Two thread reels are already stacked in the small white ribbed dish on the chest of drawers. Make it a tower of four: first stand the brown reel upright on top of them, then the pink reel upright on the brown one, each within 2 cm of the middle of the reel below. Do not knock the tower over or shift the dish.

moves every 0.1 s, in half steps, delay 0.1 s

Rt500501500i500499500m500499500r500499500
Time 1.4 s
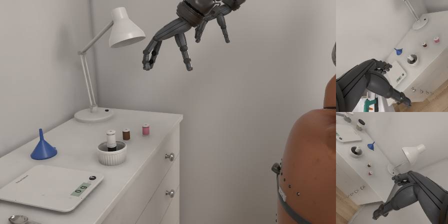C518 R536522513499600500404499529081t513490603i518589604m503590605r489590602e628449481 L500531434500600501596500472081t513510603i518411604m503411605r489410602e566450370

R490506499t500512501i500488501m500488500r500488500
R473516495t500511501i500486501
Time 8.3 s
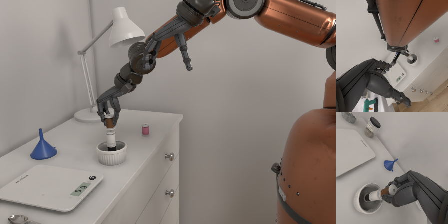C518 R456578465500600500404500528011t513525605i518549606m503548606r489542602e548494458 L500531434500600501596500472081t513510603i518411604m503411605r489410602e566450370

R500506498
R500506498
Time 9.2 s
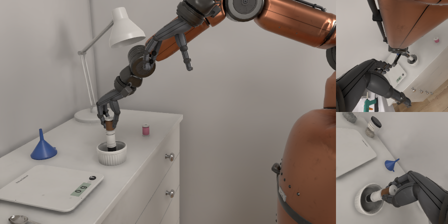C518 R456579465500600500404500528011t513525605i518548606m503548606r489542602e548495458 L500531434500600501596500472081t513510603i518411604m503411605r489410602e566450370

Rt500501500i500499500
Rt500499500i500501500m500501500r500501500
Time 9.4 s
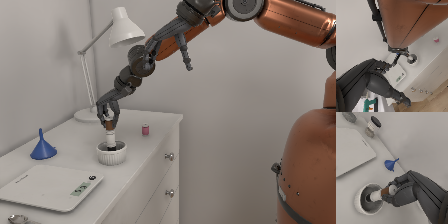C518 R456579465500600500404500528011t513524605i518548606m503548605r489542602e548495458 L500531434500600501596500472081t513510603i518411604m503411605r489410602e566450370

Rt500497500i500504500m500504500r500504500
Rt500495500i500505500m500506500r500506500
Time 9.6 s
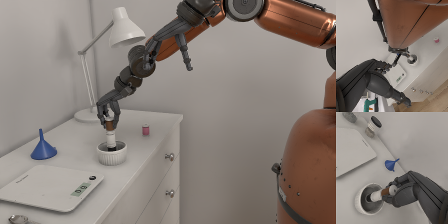C518 R456580465500600500404500528013t513523605i518549606m503549605r489542602e548495458 L500531434500600501596500472081t513510603i518411604m503411605r489410602e566450370

Rt500490500i500514499m500512500r500519501
Rt500495500i500511500r500516500
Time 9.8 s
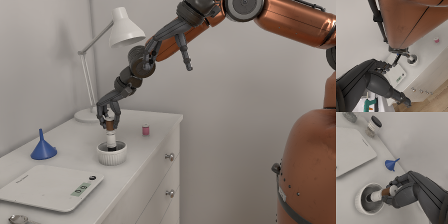C518 R456580465500600500404500528019t513521605i518553606m503553605r489546602e547496458 L500531434500600501596500472081t513510603i518411604m503411605r489410602e566450370

Rt500498500i500507500r500511499
Ri500501500r500504499
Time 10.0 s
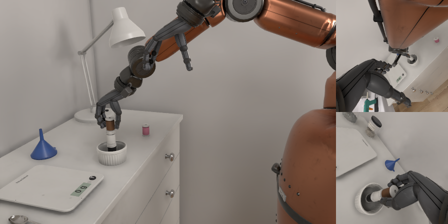C518 R456580465500600500404500528032t513516605i518561606m503560605r489559603e547496458 L500531434500600501596500472081t513510603i518411604m503411605r489410602e566450370

Rr500502500
hold
hold
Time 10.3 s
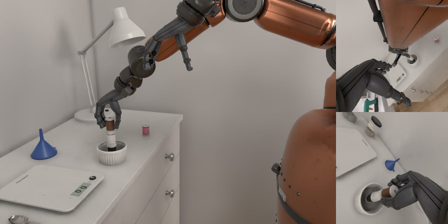C518 R456580465500600500404500528032t513517605i518561606m503561605r489561602e547496458 L500531434500600501596500472081t513510603i518411604m503411605r489410602e566450370

hold
R500486500t500494500i500507500m500506500r500507500
R502472500
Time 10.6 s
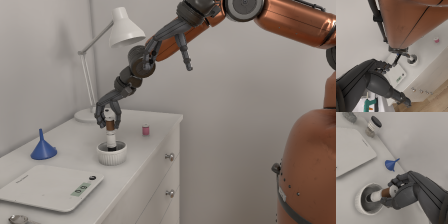C518 R456580465500600500404500528032t513517605i518561606m503561605r489562602e547496458 L500531434500600501596500472081t513510603i518411604m503411605r489410602e566450370

R502460502
R505458509
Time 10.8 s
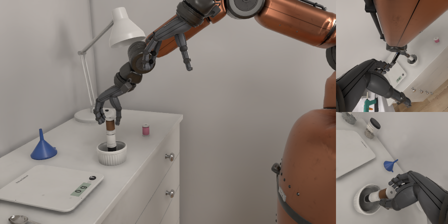C518 R456576465500600500404500528041t513512605i518567606m503566606r489567602e548494458 L500531434500600501596500472081t513510603i518411604m503411605r489410602e566450370

R517470534
R528488559
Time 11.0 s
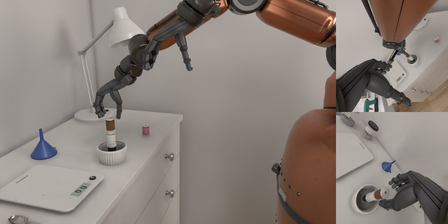C518 R457571466500600500404500528043t513511605i518568606m503567606r489568602e550491459 L500531434500600501596500472081t513510603i518411604m503411605r489410602e566450370

R538504578
R544518589
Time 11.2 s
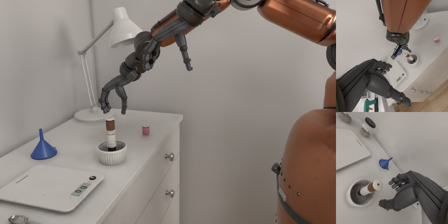C518 R460571474500600500404500528044t513511605i518568606m503567606r489568602e552488463 L500531434500600501596500472081t513510603i518411604m503411605r489410602e566450370

R544528591
R542534591500502500500
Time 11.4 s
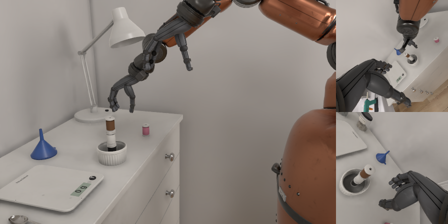C518 R465573484500600500404500528044t513511605i518568606m503567606r489568602e554486469 L500531434500600501596500472081t513510603i518411604m503411605r489410602e566450370

R542538589
R541542585
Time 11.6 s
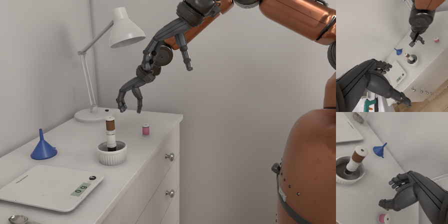C518 R469577494500600500404500529044t513511605i518568606m503567606r489568602e555486475 L500531434500600501596500472081t513510603i518411604m503411605r489410602e566450370

R539546582
R534548574
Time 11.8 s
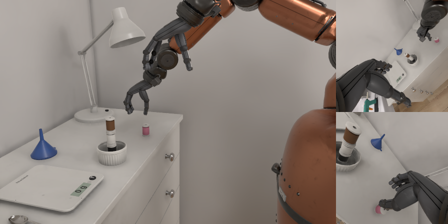C518 R474582503500600500404500529044t513511605i518568606m503567606r489568602e557488482 L500531434500600501596500472081t513510603i518411604m503411605r489410602e566450370

R525544551
R516534530
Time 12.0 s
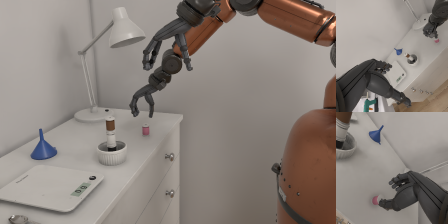C518 R477588511500600500404500529044t513511605i518568606m503567606r489568602e559491489 L500531434500600501596500472081t513510603i518411604m503411605r489410602e566450370

R507518511
hold
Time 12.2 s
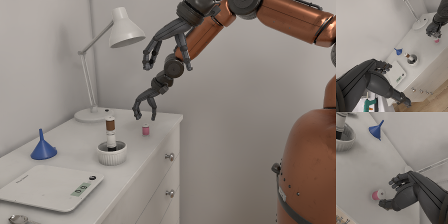C518 R479591513500600500404500529044t513511605i518568606m503567606r489568602e559494492 L500531434500600501596500472081t513510603i518411604m503411605r489410602e566450370

hold
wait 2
R498512500
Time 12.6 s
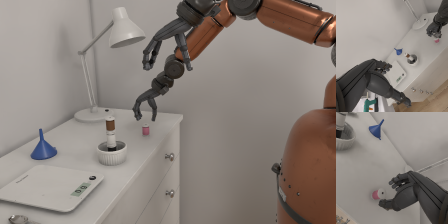C518 R479591513500600500404500529044t513511605i518568606m503567606r489568602e559494492 L500531434500600501596500472081t513510603i518411604m503411605r489410602e566450370

R498524500
R500534500
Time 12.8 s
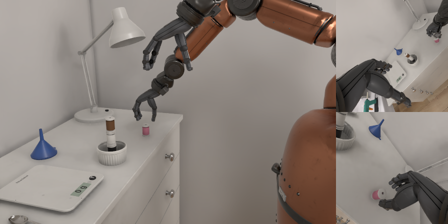C518 R479592513500600500404500529044t513511605i518568606m503567606r489568602e558495492 L500531434500600501596500472081t513510603i518411604m503411605r489410602e566450370

R500538500
R500534500
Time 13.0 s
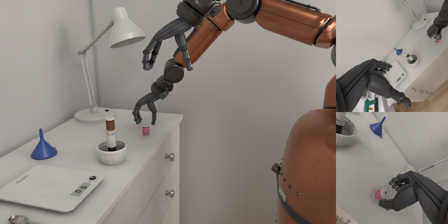C518 R478596513500600500404500529044t513511605i518568606m503567606r489568602e557497492 L500531434500600501596500472081t513510603i518411604m503411605r489410602e566450370

R500526500t500508500i500494500m500494500r500494500
R500520500t500513500i500488500m500488500r500488500
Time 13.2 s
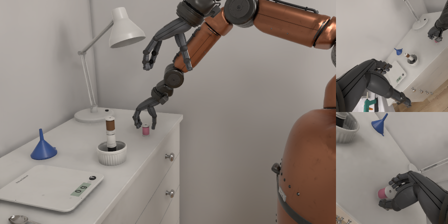C518 R478600513500600500404500529044t513511605i518568606m503567606r489568602e556500492 L500531434500600501596500472081t513510603i518411604m503411605r489410602e566450370

R500512500i500488500m500488500r500488500
Rt500505499i500497499m500498499r500493500
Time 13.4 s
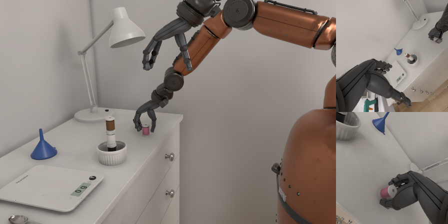C518 R478602513500600500404500529033t513517605i518563606m503562606r489563603e555502492 L500531434500600501596500472081t513510603i518411604m503411605r489410602e566450370

Rt500503500i500496500m500497500r500496500
Rt500503499i500497499m500498499r500494500
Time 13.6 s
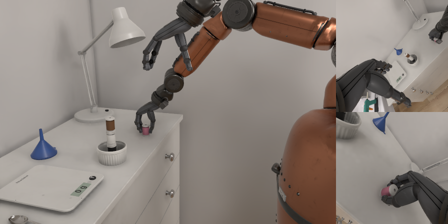C518 R478603513500600500404500529021t513523605i518557606m503556605r489556602e555503492 L500531434500600501596500472081t513510603i518411604m503411605r489410602e566450370

Rt500503500i500496500m500495500
Rt500504500i500495500m500495500r500494500
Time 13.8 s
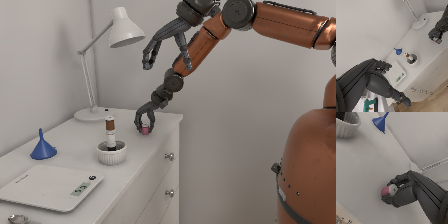C518 R478603513500600500404500529019t513524605i518556605m503556605r489554603e555503492 L500531434500600501596500472081t513510603i518411604m503411605r489410602e566450370

Rm500496500r500494500
Rt500504500i500495500m500495500r500494500
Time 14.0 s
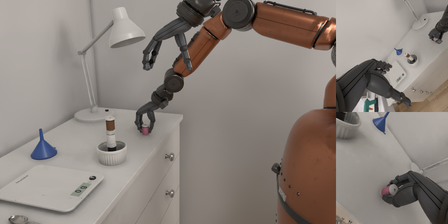C518 R478603513500600500404500529015t513526604i518553605m503553605r489551603e555503492 L500531434500600501596500472081t513510603i518411604m503411605r489410602e566450370

Rt500499500i500499500m500495500r500494499
Rm500495500r500495499
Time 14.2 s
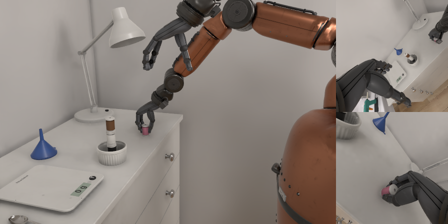C518 R478603513500600500404500529012t513526605i518552606m503551605r489547603e555503491 L500531434500600501596500472081t513510603i518411604m503411605r489410602e566450370

Rt500505499i499497499m500500499r500499500
Rt500508498i499496499r500501500
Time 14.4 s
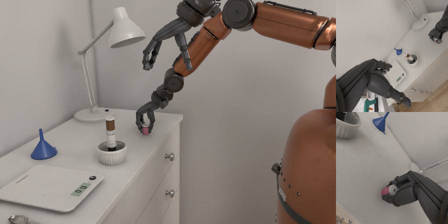C518 R478603513500600500404500529012t513525605i518551606m503549606r489544602e555502491 L500531434500600501596500472081t513510603i518411604m503411605r489410602e566450370

hold
Ri500496499m500499500
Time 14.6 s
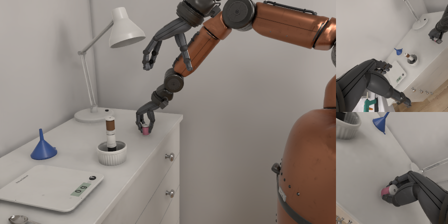C518 R478603513500600500404500529011t513526605i518551606m503550605r489544602e555503491 L500531434500600501596500472081t513510603i518411604m503411605r489410602e566450370

Rt501505499
hold
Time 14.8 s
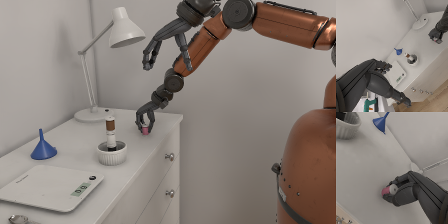C518 R478603513500600500404500529011t512527604i517551606m503551605r489544602e555503491 L500531434500600501596500472081t513510603i518411604m503411605r489410602e566450370

R500498500
R499482496
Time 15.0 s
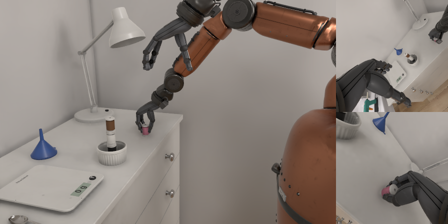C518 R478603513500600500404500529011t512527605i518551606m503550606r489544602e555503491 L500531434500600501596500472081t513510603i518411604m503411605r489410602e566450370

R497464490
R489444475
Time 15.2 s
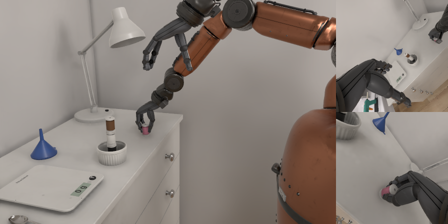C518 R478601513500600500404500529011t512527605i518551606m503550606r489544602e556501491 L500532434500600501596500472081t513510603i518411604m503411605r489410602e566450370

R480430458
R474426443
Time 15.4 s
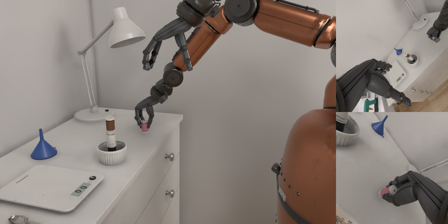C518 R477596511500600500404500529011t513527605i518550606m503551606r489544602e556497489 L500531434500600501596500472081t513510603i518411604m503411605r489410602e566450370

R471430433t500505499i500498499m501497498
R469432429
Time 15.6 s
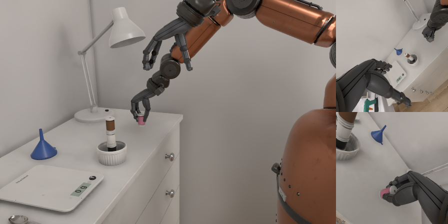C518 R474588505500600500404500529010t513527605i518549605m503551606r489544602e556492485 L500531434500600501596500472081t513510603i518411604m503411605r489410602e566450370

R466434426e501470458
R466438424e499478458
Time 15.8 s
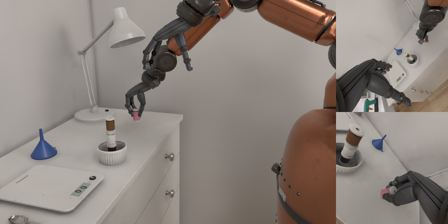C518 R471580497500600500404500529010t513528605i518549605m503551606r489544602e556488479 L500531434500600501596500472081t513510603i518411604m503411605r489410602e566450370

R466442422e494484452
R463448418e492490451
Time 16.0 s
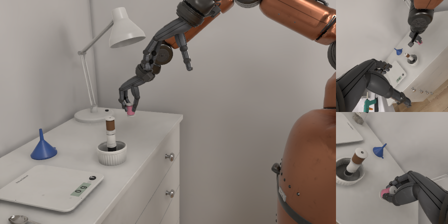C518 R467574489500600500404500529010t513528605i518549605m503552606r489544602e556485474 L500532434500600500596500472081t513510603i518411604m503411605r489410602e566451370

R463454416e490498451
R466470422e486508453
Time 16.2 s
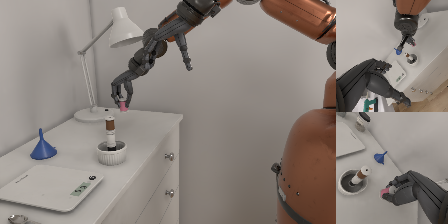C518 R463568480500600500404500529010t513528605i518549605m503552606r489544602e555484469 L500531434500600501596500472081t513510603i518411604m503411605r489410602e566450370

R471488433e485516460
R480506456e486520472
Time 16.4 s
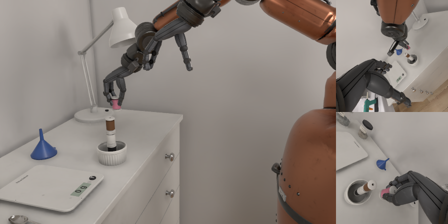C518 R459564471500600500404500529010t513528605i518549605m503552606r489544602e553485464 L500531434500600501596500472081t513510603i518411604m503411605r489410602e566450370

R489518477e490518483
R497514492e493510493
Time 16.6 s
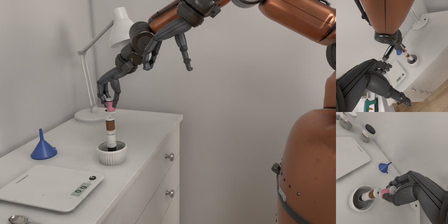C518 R457565465500600500404500529010t513528605i518549605m503552606r489544602e552487460 L500532434500600501596500472081t513510603i518411604m503411605r489410602e566450370

hold
hold
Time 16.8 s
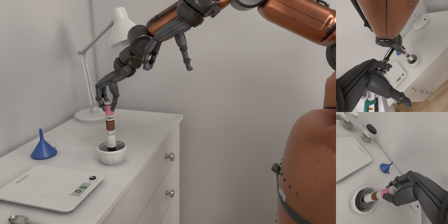C518 R456566464500600500404500529010t513528605i518549605m503552606r489544602e551488459 L500531434500600501596500472081t513510603i518411604m503411605r489410602e566450370

R500500500t498504498i500499500
hold
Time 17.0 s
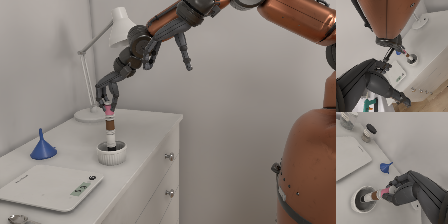C518 R456566464500600500404500529010t513528605i518549605m503552606r489544602e551488459 L500531434500600501596500472081t513510603i518411604m503411605r489410602e566450370

R500502498502500502500
R502502498504500503500
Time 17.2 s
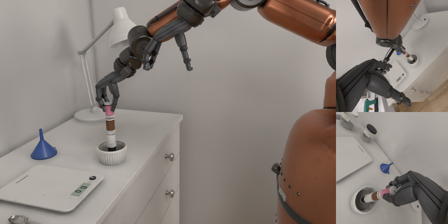C518 R456567464500600500404500529010t513527604i518549605m503552606r489544602e551488459 L500531434500600501596500472081t513510603i518411604m503411605r489410602e566450370

R501502496506500503500
R500502498508500503500
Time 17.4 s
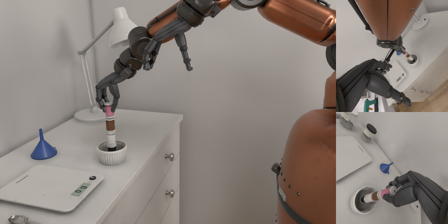C518 R456567464499600502404499529010t512527604i518549605m503552606r489544602e551488458 L500531434500600501596500472081t513510603i518411604m503411605r489410602e566450370

R500504498t500505499
hold
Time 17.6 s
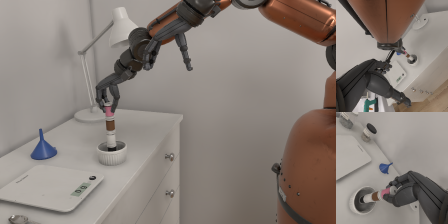C518 R456567464498600505404497529010t512527604i518549605m503552606r489544602e551488455 L500531434500600501596500472081t513510603i518411604m503411605r489410602e566450370

hold
Rt500503499i499500500m500497499
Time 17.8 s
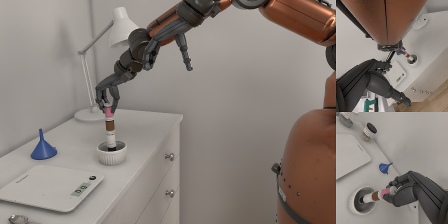C518 R456568464498600505404496529010t512527604i518549605m503551605r489544602e551488455 L500531434500600501596500472081t513510603i518411604m503411605r489410602e566450370

R500502500t500501500i499500500m500499500
Rt500499500i500501500m500501500r500501500
Rt500497500i501503500m500503500r500504500
Rt500495500i501506500m500505500r500506500
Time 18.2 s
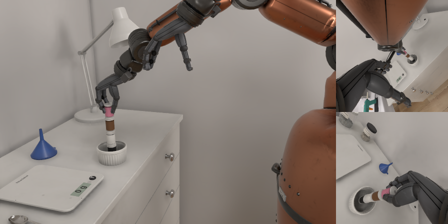C518 R456568464498600505404496529012t512526604i517549605m503552606r489545602e551488455 L500531434500600501596500472081t513510603i518411604m503411605r489410602e566450370

Rt500490500i500511500m500510500r500513500
Rt500493500m500507500
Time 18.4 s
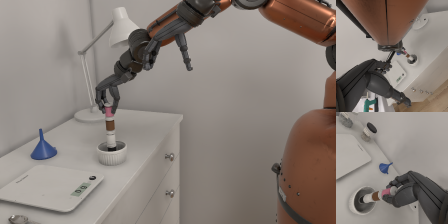C518 R456568464498600505404496529016t512524604i518552605m503554606r489548602e551488455 L500531434500600501596500472081t513510603i518411604m503411605r489410602e566450370

Rr500510500
Rr500506500
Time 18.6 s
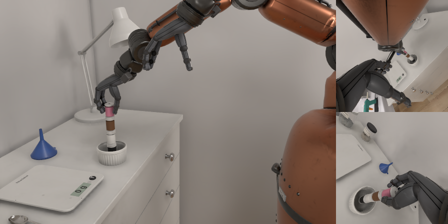C518 R456568464498600505404496529028t512519604i518559605m503560606r489556602e551488455 L500531434500600501596500472081t513510603i518411604m503411605r489410602e566450370

hold
R502496500t501495500i500505500m500505499r500506500
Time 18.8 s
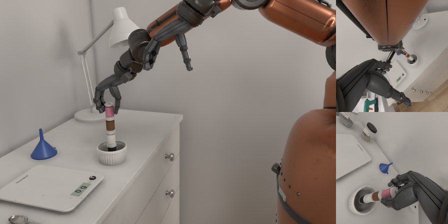C518 R456568464498600505404496529031t512518604i518561605m503561606r489560602e551488455 L500531434500600501596500472081t513510603i518411604m503411605r489410602e566450370

R502488500t501483500i500517500m500517499r500517500
R500476500t501473499i500525500m500527500r500528500
